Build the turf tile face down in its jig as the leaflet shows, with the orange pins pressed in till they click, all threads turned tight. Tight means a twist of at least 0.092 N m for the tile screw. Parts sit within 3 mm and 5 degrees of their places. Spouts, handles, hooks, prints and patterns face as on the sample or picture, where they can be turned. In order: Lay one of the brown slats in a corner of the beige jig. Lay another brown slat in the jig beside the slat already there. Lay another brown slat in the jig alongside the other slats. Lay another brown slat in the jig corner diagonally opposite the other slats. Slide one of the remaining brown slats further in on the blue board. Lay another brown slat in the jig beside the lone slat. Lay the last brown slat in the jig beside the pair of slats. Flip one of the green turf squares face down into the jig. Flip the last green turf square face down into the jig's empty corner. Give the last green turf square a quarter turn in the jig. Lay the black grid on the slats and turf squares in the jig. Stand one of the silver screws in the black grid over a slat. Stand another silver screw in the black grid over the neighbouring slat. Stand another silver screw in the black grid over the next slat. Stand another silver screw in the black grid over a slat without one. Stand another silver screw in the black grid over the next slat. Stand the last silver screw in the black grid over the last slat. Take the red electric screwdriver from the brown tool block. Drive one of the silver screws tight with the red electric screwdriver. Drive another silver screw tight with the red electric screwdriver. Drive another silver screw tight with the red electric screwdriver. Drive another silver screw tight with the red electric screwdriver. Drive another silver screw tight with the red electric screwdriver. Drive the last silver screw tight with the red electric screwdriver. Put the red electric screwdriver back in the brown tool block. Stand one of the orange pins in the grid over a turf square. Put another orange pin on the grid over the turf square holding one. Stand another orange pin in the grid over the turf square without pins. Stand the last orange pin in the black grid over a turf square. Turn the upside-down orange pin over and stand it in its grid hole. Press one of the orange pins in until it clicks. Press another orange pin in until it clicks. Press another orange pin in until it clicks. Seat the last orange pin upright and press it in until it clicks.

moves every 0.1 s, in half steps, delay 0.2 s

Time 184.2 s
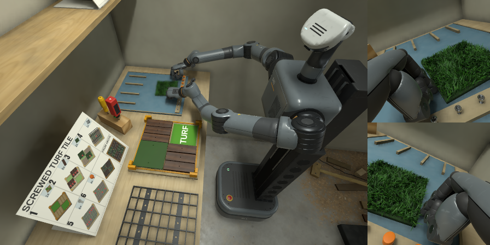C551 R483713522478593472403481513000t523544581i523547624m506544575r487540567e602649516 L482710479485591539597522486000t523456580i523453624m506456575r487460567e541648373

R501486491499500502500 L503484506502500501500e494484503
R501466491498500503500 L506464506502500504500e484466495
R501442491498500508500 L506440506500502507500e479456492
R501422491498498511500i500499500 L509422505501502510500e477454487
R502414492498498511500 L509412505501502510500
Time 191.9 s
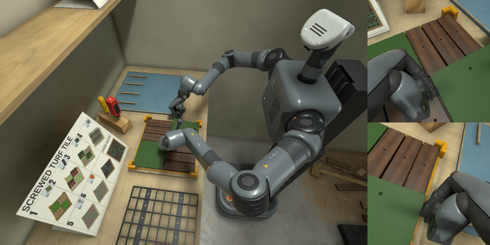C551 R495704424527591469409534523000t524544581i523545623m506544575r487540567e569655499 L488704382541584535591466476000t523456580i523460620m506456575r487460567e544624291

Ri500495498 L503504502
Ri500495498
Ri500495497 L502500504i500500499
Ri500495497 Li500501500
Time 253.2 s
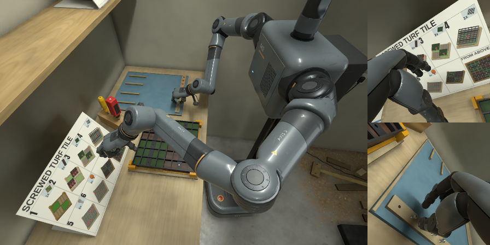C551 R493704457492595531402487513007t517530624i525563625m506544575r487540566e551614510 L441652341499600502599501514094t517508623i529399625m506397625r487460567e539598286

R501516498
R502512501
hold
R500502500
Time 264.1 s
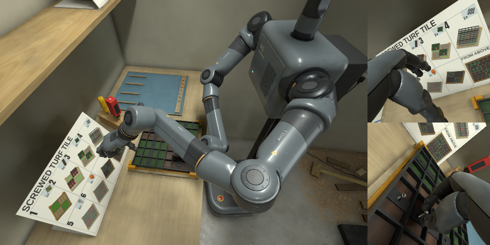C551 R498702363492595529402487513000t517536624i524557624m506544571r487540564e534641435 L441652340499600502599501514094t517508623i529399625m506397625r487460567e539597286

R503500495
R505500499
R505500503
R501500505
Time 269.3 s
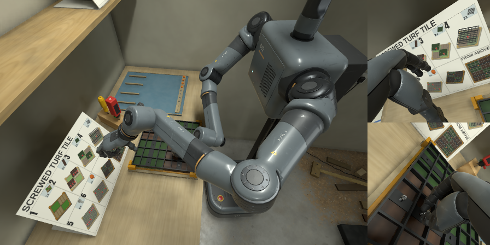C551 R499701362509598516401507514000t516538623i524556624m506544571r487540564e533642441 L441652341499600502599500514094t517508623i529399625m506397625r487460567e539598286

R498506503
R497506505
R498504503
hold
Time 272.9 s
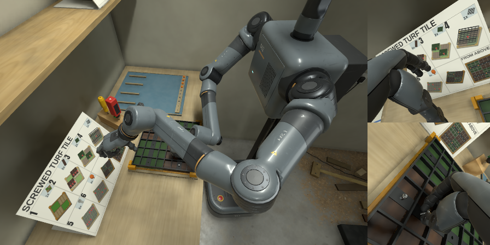C551 R499702362514598514402512513000t516538623i524556624m506544571r487540564e534642442 L441652340499600502599501514094t517508623i529399625m506397625r487460567e539598286

R498502503
R495504504
R497504501
R500502496
R503500495
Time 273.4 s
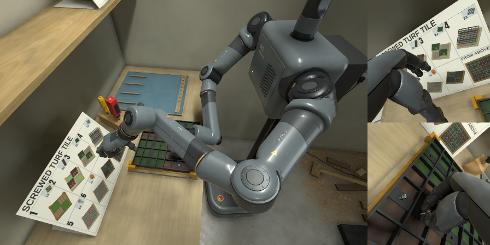C551 R499702363514598515402512513000t516538623i524556624m506544571r487540564e534642442 L441652340499600502599501514094t517508623i529399625m506397625r487460567e539598286

R504500498
R503500502
R501500505
Rt500501500
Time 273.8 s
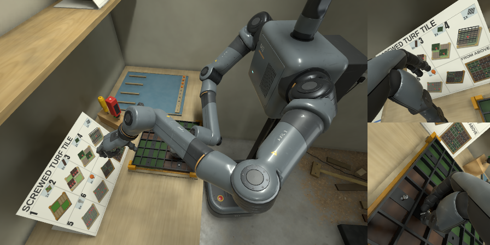C551 R499703362514598515402512513000t516538623i524556624m506544571r487540564e534642441 L441652340499600502599501514094t517508623i529399625m506397625r487460567e539598286

R498500499
R499496497
R501494498
R502494501
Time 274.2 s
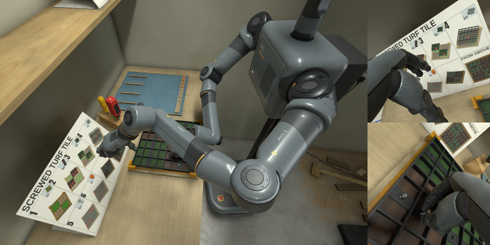C551 R499703363514598514402512513000t516538623i524556624m506544571r487540564e534642442 L441652341499600502599501514094t517508623i529399625m506397625r487460567e539598286

hold
hold
hold
R500498500
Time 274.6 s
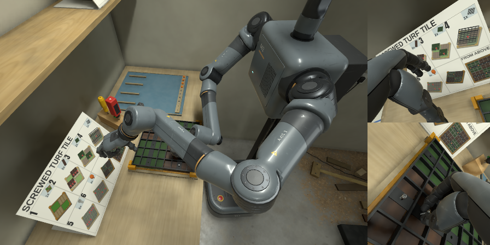C551 R499702363514598514402512513000t516538623i524556624m506544571r487540564e534642442 L441652340499600502599501514094t517508623i529399625m506397625r487460567e539598286

R500494500
R498492499e493492500
R497494501
hold
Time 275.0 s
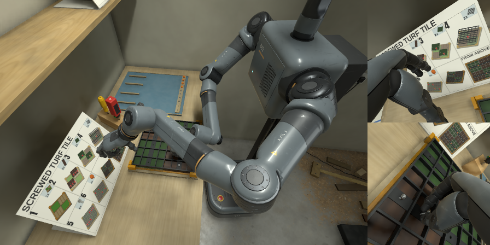C551 R499701363514598515402512513000t516538623i524556624m506544571r487540564e534642442 L441652340499600502599501514094t517508623i529399625m506397625r487460567e539598286

R500498500
hold
hold
R503502499503500502500
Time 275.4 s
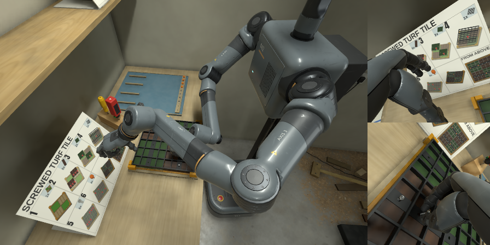C551 R499700363514598515402512513000t516538623i524556624m506544571r487540564e533641442 L441652340499600502599501514094t517508623i529399625m506397625r487460567e539598286

R504504498509500505500
R503506495516498509500
R503508495523498513500
R503508495524498514500
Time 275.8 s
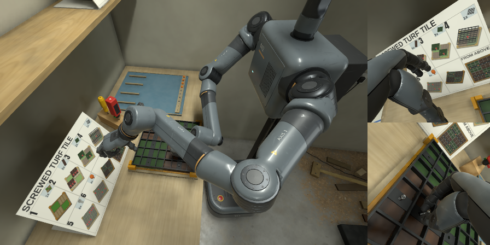C551 R499701363513598517401510514000t516538623i524556624m506544571r487540564e533641440 L441652341499600502599501514094t517508623i529399625m506397625r487460567e539598286

R506508494524498514500e498484455
R503504495519500511500e493480464
R501502498512500507500
hold
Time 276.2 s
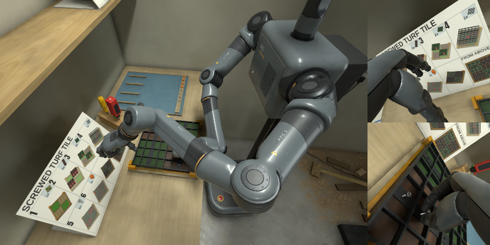C551 R499703362501593536401496512000t516538623i524556624m506544571r487540564e533639431 L441652340499600502599501514094t517508623i529399625m506397625r487460567e539597286

hold
hold
hold
R500502500e492490498
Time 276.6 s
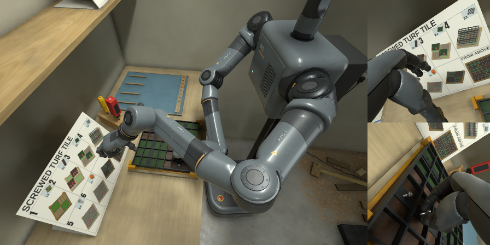C551 R499703362499592539401494512000t516538623i524556624m506544571r487540564e533637428 L441652340499600502599501514094t517508623i529399625m506397625r487460567e539598286

R499502502e487486499
R498502503e488488500
R498502503e490492501
R498502503e490490501
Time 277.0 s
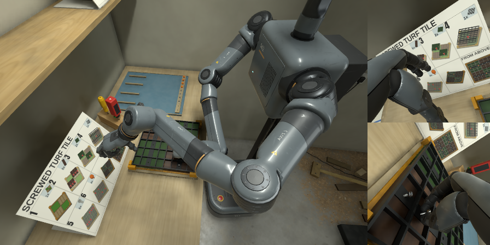C551 R499703362499592539401494512000t516538623i524556624m506544571r487540564e531636428 L441652340499600502599501514094t517508623i529399625m506397625r487460567e539597286

R498502503e490490501
R498502503e491488499
R498504503e492490498
R499504502
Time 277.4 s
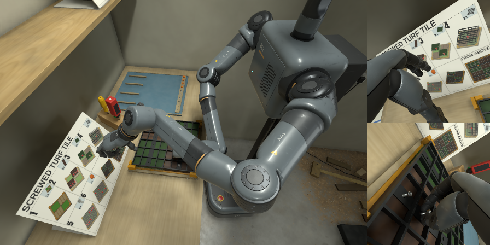C551 R498704363499592539401494512000t516538623i524555624m506544571r487540564e529634428 L441652340499600502599501514094t517508623i529399625m506397625r487460567e539598286

hold
hold
hold
Rt501500500
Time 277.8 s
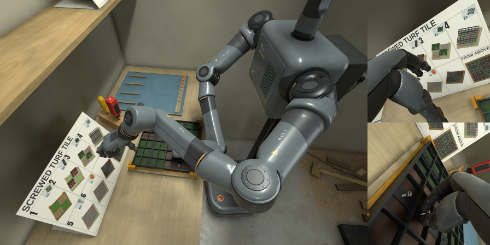C551 R498704363499592539401494512000t516538623i524555624m506544571r487540564e528632428 L441652340499600502599501514094t517508623i529399625m506397625r487460567e539597286

Rt500499500i500501500
Rt500498500i500502500
Rt500497500i500503500
hold
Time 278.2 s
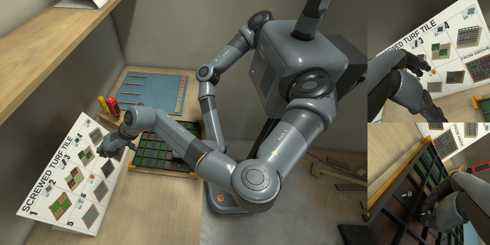C551 R498704363499592539401494512000t516538624i524555624m506544571r487540564e528632428 L441652340499600502599501514094t517508623i529399625m506397625r487460567e539597286

Ri500504501
Ri500504501
Ri500505501
hold
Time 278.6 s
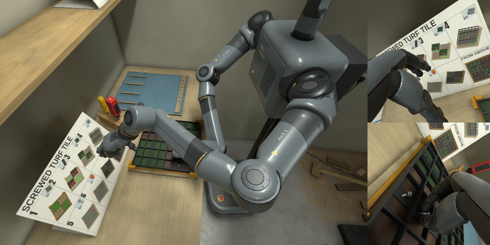C551 R498704363499592539401494512000t516535624i524555623m506544571r487540564e528632428 L441652340499600502599501514094t517508623i529399625m506397625r487460567e539597286

Ri500505502
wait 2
R499494502
R499484502i500505501
R500474500t500498500i500501500m500500501r500500501
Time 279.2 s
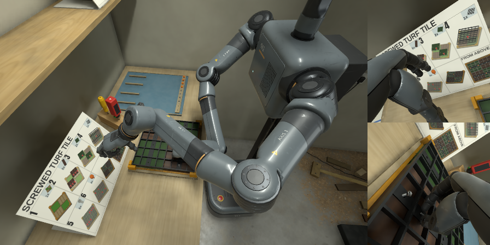C551 R498704363499592539401494512000t516535624i524557624m506544571r487540564e528632428 L442652340499600502599501514094t517508623i529399625m506397625r487460567e539597286

R500470500i500498500m500500503r500500502
R500474500t501498500i500498500
R500478500m500500503r500500502
R500486500
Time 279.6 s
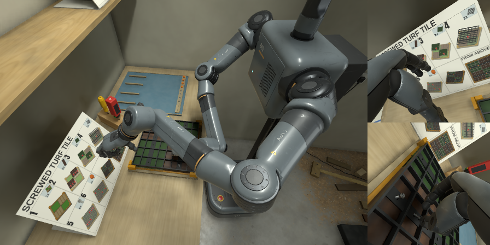C551 R498699363499592539401494512002t516534624i525561625m506544572r487540564e527631430 L441652340499600502599500514094t517508623i529399625m506397625r487460567e539597286

hold
hold
Ri500501500
hold
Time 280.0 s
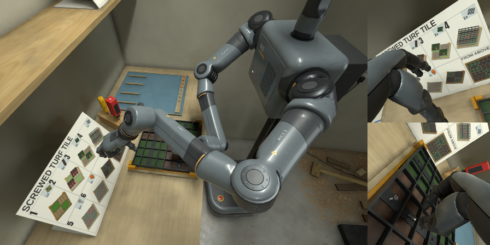C551 R498696363500592539401494512003t517533624i525560625m506544575r487540566e526631430 L441652340499600502599501514094t517508623i529399625m506397625r487460567e539597286

Rt500495501i501507502
Rt499482502i502521503
Rt499466501i503535501
Rt500461498i503537497
Rt501470496i503526496
hold
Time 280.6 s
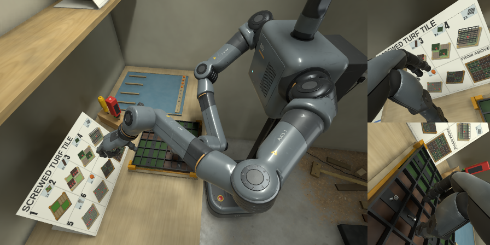C551 R498696363499592539401494512039t516510626i527587628m506544575r487540566e526631430 L441652340499600502599501514094t517508623i529399625m506397625r487460567e539597286

hold
hold
hold
hold
hold
